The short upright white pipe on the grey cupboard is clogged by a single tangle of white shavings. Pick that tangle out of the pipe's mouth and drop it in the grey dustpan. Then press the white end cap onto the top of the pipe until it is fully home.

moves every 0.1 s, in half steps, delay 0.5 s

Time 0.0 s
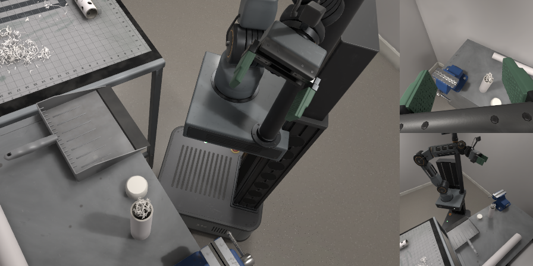C557 R544610337457535417410479538094e566606461

hold
R492510497502502498500
R477526493503506494500
R458546485507510489500
R445564480510514485500
R437574477512516484500
R435576476512516482467
R433578476512518482500
R433578476514518482500
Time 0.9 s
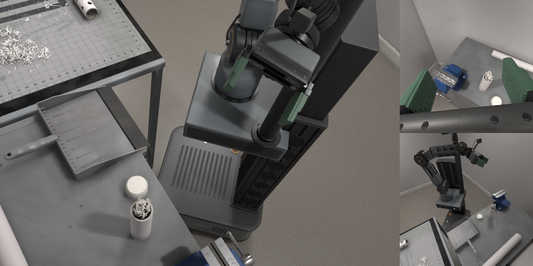C557 R539615335455540420411482541094e567605459

R435580476514516482500
R437582477512516482500
R441584479512518482500
R445584478512518482500
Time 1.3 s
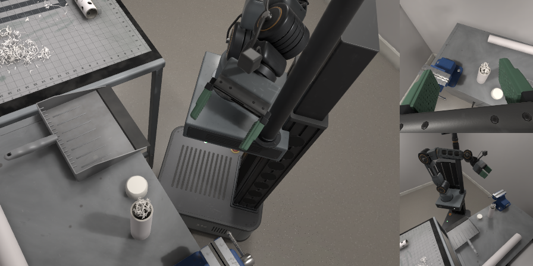C557 R526631330452552429414489550076e568603448

R451586480512518482500
R459586481512516482500
R472574485510512487500
R485558490507510489500
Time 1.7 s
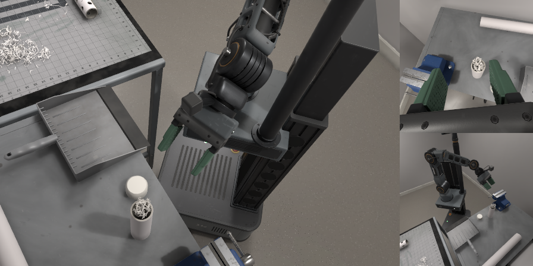C557 R512649325452565441420495560061e564603433

R493534495503506494500
hold
hold
hold
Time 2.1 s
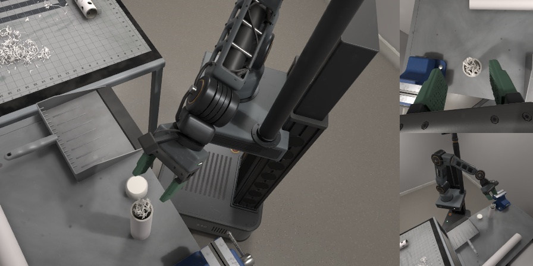C557 R503666321455575452427499568061e558606419

hold
R495520495
R491542491500500500496
R484558488
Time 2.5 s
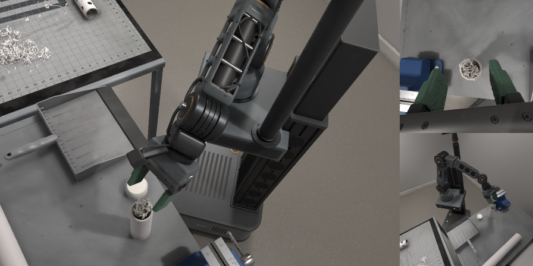C557 R502671320456577455429500570061e557607416

R484560486
R487550490
R489536493500500500496
R494518497
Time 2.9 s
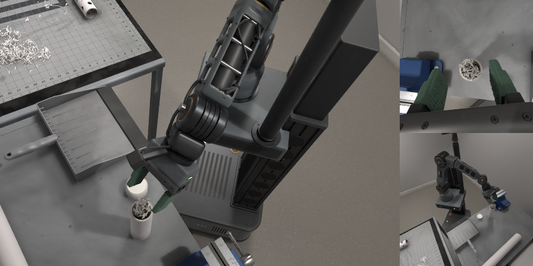C557 R501675319456577455429500570061e556607414

R498504498500500500496
hold
R502498502500500500496
hold
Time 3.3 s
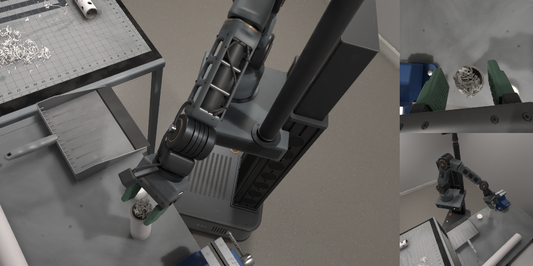C557 R498686317456578455429500570053e552610408

R500500500500500500496
hold
R500500500500500500496
hold
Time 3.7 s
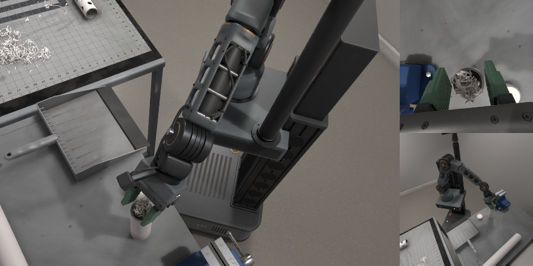C557 R498686316456578455429500570045e552610408

R500500500500500500496
hold
R500500500500500500496
hold
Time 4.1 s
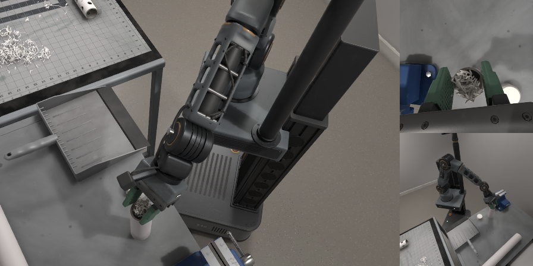C557 R498686316456578455429500570037e552610408

hold
hold
R498480502
R497460506
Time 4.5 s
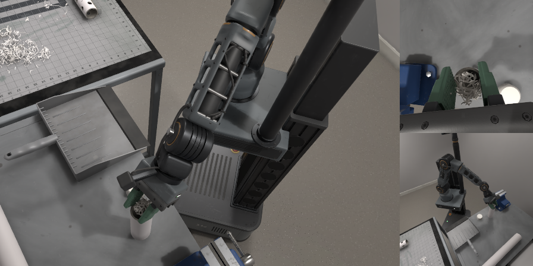C557 R498686316456578455429500570034e552610408

R483454528500506500500
R468464552500512500500
R454494572500518500500
R450522583502524500500
R446540587502528500500
R446540587500532500500
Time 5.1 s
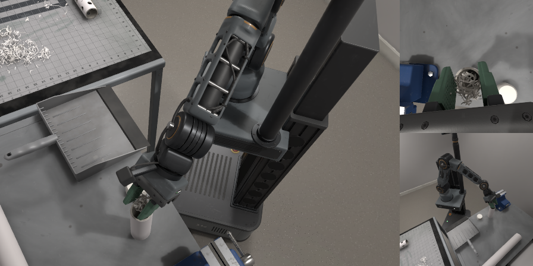C557 R498681317456578455429500570034e553610409

R446540589502534498500
R446540589502536498500
R446540589502536500500
R448540589502536500500
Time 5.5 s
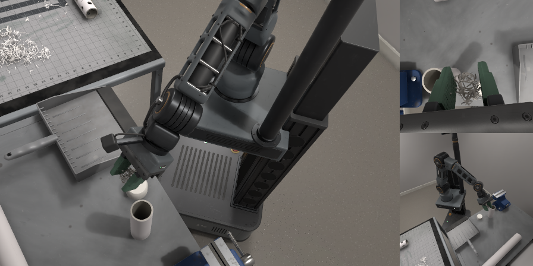C557 R487683335449578464442500582034e553607418

R448540589502536500500
R448542589500536500500
R450544587500532500500
R452548582502528498500
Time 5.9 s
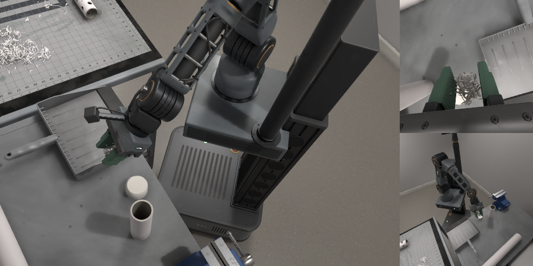C557 R475691354442579478465500594034e550607420

R458558572502524498500
R465568559500520500500
R477562541
R487546524500504500529
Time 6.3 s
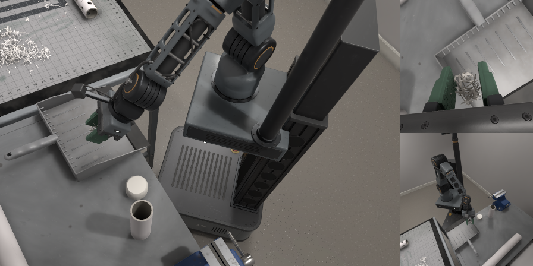C557 R465700373439579493489500599033e545608420

R495522511
hold
R500500500
hold
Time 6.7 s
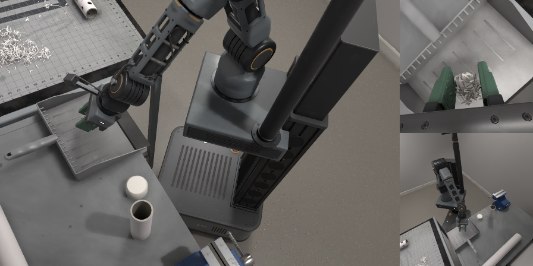C557 R457713386439580502503500600033e535612418

hold
hold
hold
hold
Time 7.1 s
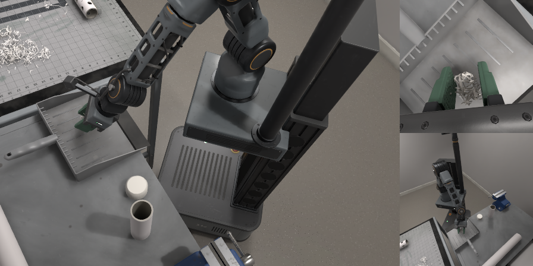C557 R456716387439580502504500600042e533613417

hold
R506476499500498500513
R513452494
R532438478500492500500
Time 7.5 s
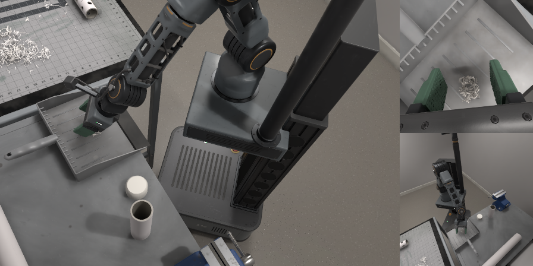C557 R456716387439580502504500600062e533613417

R551442458500488500500
R567460438500484500500
R576482428500480500500
R577498422500478500500
R579504422500478500500
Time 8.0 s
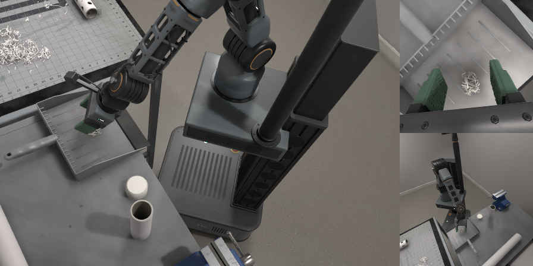C557 R460708385439580500501500600069e540610420

R579504420500478500500
R579506422500480498500
R577512424500482498500
R570518431500486500500
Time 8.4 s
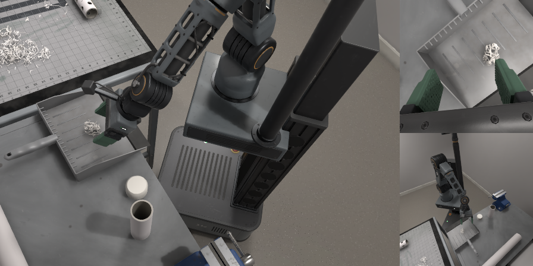C557 R475703371440579492487500599075e549607420

R550524450500492500500
R529528470500496498500
R511520489
R503508496
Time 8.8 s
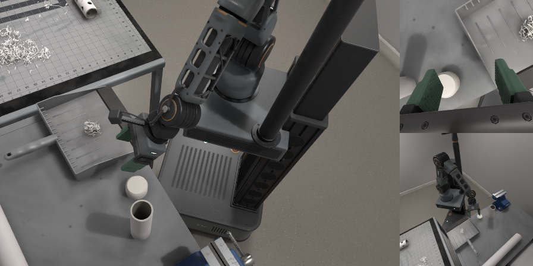C557 R491704354442580484473500596075e553607416

hold
hold
R492520499
R483540496
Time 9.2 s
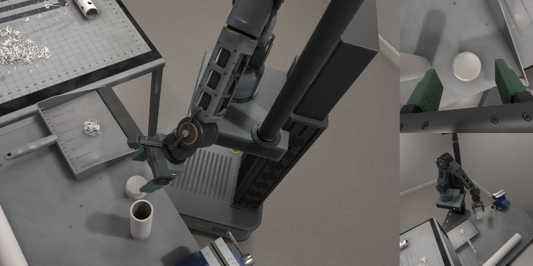C557 R499709347443580482469500595075e553609410

R477556493
R477558491
R481550494
R487534495
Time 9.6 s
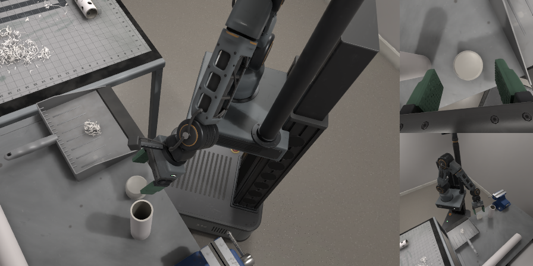C557 R498710346443580481469500595075e552610409

R494516497
hold
hold
R500500502500500502460
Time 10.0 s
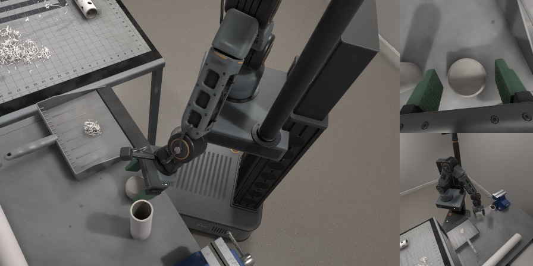C557 R494722345443580482469500595075e547616400

R500500502500500502460
R500500500500500500460
R500500500
hold
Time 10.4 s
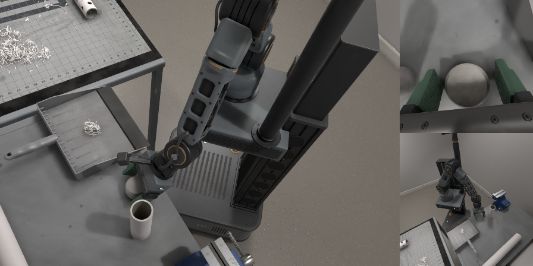C557 R493724344443580481469500595075e546617399

R500500500500500500460
R500500500500500500460
R500500500500500500490
R500500500500500500490
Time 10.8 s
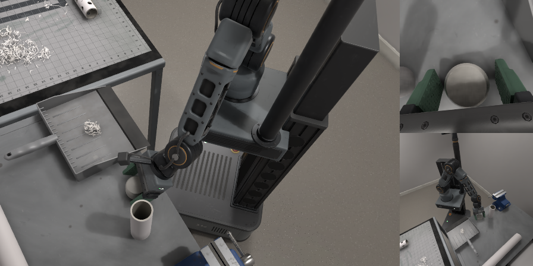C557 R493724344442579481469500595068e546617399

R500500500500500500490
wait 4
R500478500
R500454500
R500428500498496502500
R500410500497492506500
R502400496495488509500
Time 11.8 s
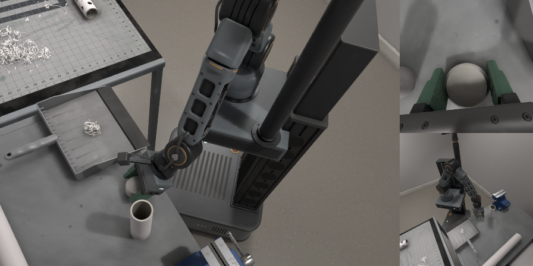C557 R493724344442580481469500595055e546617399

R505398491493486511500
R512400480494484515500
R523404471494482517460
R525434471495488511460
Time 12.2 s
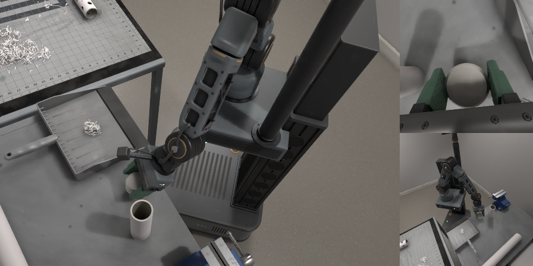C557 R493713344442579480467500594056e550611407

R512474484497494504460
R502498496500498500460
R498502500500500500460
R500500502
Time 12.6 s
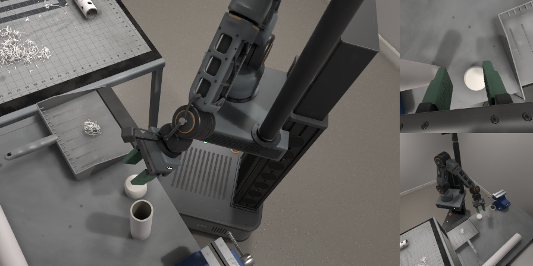C557 R495691342437572470457500590045e557606419

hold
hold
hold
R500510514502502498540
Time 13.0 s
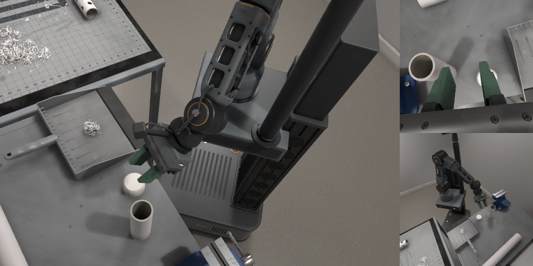C557 R497685338437569466453500588028e558605420

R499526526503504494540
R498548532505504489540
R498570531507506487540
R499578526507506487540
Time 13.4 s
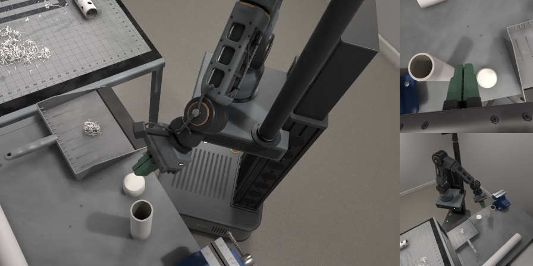C557 R497685339436569466453501588000e558605421

R499574524507506489540
R500558518505504491540
R501542512503504494540
R501522508502502496534
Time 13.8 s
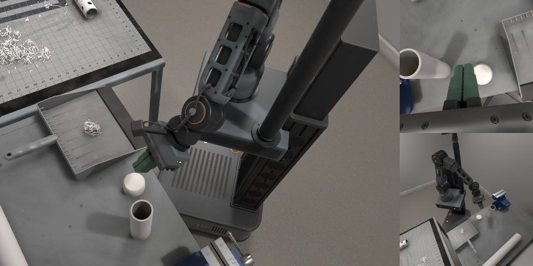C557 R497693344439573469455501590009e557606419

hold
hold
hold
hold
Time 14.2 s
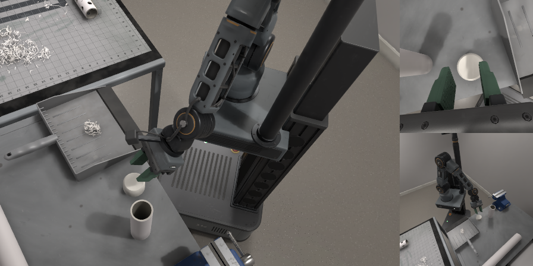C557 R497706348444579474459500591041e553608414

R491518495
R485540492
R478556489
R478558489
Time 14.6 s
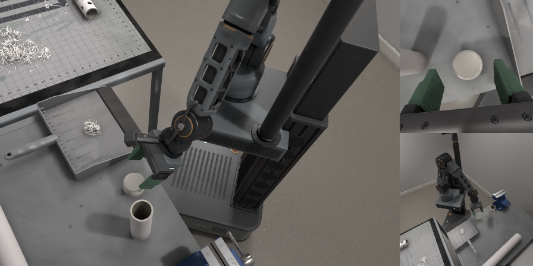C557 R497709349445580475460500591075e553608413

R481548492
R487534493
R494516497
hold
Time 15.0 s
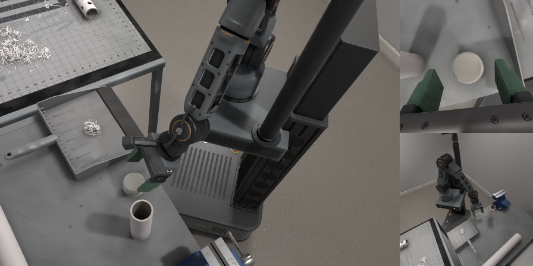C557 R495714348445580475460500591075e549612407

R500500500
R500500500500500500460
R500500500500500500460
R500500500500500500460
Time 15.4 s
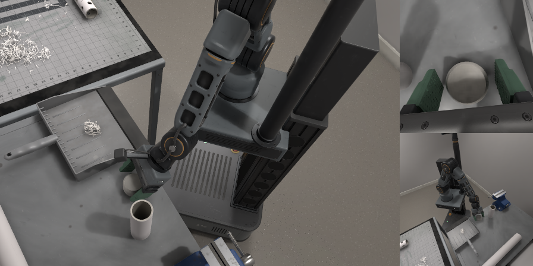C557 R491724346445580475460500591075e544616401

R500500502500500500460
R500500500500500500460
R500498500500500500460
R500498500500500500490
R500500500500500500490
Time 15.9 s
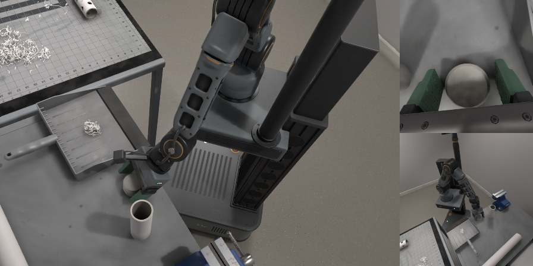C557 R491724346445580475460500591073e544616401

R500500500500500500490
hold
hold
hold
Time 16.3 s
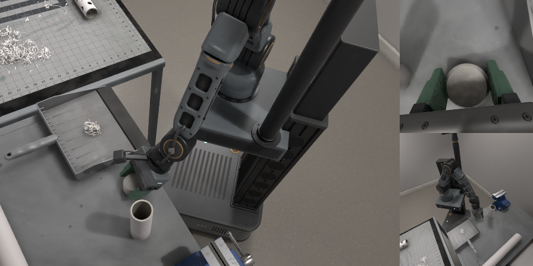C557 R491724346445580475460500591056e544616401

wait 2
R500480502
R500456500
R500430500498498502500
R500412498497496506500
R502402496495492511500
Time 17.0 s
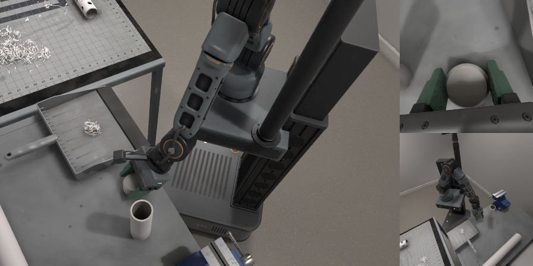C557 R491724346445580475460500591056e544616401

R507400491495490513500
R517406478493490513500
R530412464492490513500
R544426450492490515500
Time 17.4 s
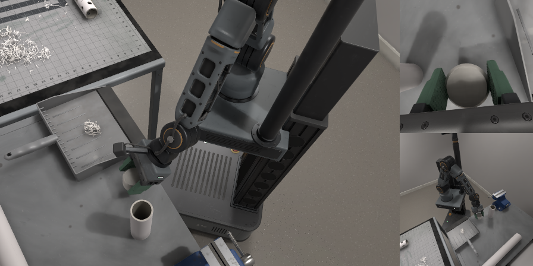C557 R491710346444578474458501591056e549610409

R553442441492488515500
R557458437493490511500
R553468437495492509500
R536488449
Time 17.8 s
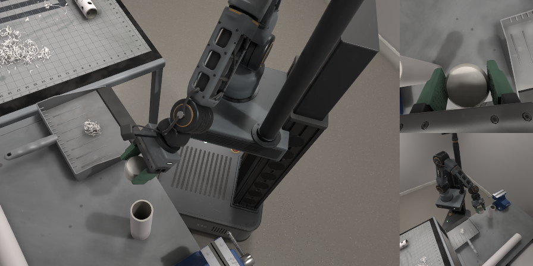C557 R495690341439571466452501588056e557606420

R518506466498498502500
R504508483
hold
hold
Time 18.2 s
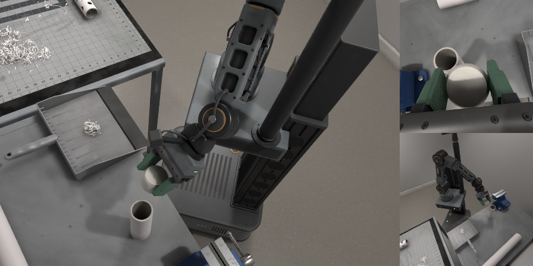C557 R506680329435564458446500584056e560605419

hold
R489502495
R480502488
R474504485
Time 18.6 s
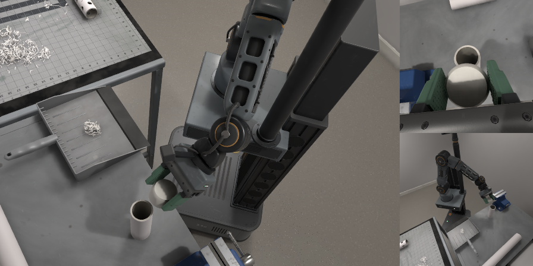C557 R509681324435563457445500584056e560607415

R476506483
R476512485
R478514485
R483514490
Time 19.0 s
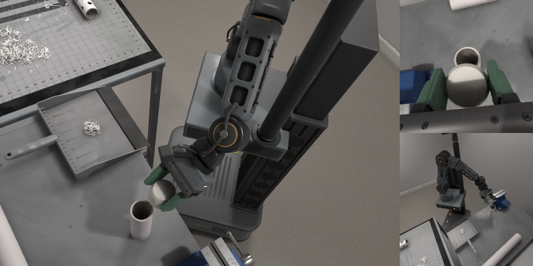C557 R507681323435563457445500584056e559607414

R489510493
R489506493
R487504492
R487504493505500491500
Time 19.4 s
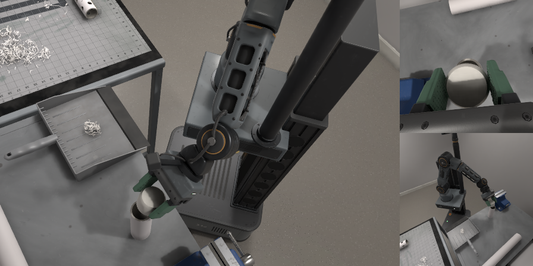C557 R501683319435563458445500584056e557609409

R491504495512500482500
R496506497513500478500
R498506496513500478500
R498506498512500482500
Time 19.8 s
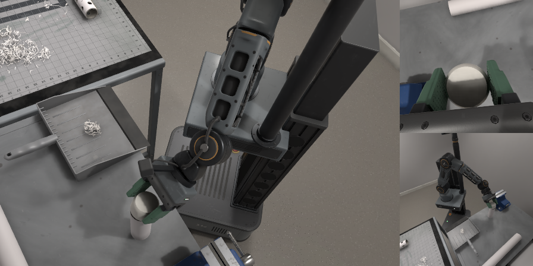C557 R499685317435563457445500584056e555610407

R500508500510498487500
R502510502
R502508502500500498500
hold
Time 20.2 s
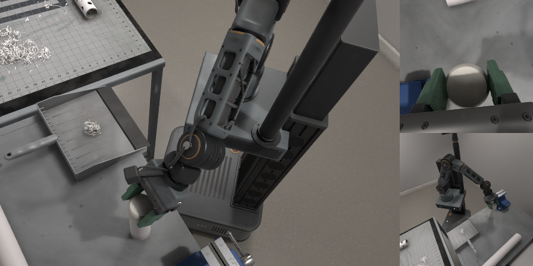C557 R497686317443574463445500584056e554611406

hold
hold
R500508502
R500516502
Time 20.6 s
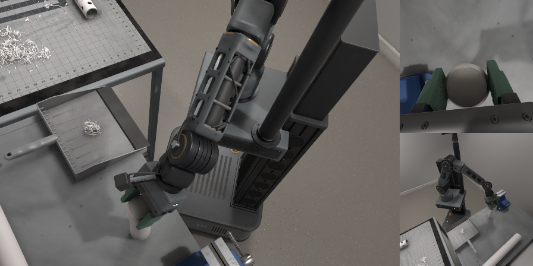C557 R497688317450580467445500583056e552612404

R500520500
R500518500
R500520500
R500522500
R498522500
